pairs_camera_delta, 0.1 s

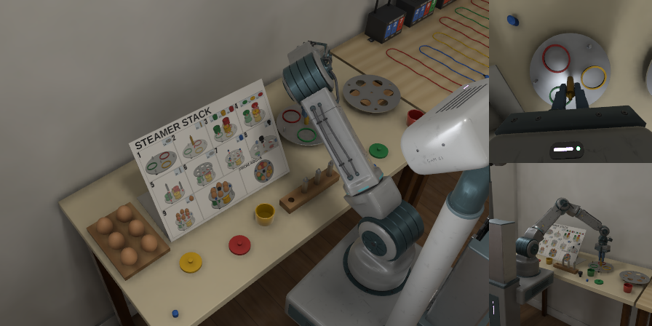R 203 -164 1641, 0 66 75, 88 -36 32, 15. Base. Camera 1187, 0 -66 -75

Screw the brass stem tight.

position x=+0 y=+0 z=+0 grip=+15 | base forward=+0 left=+0 turn_left=+0.0
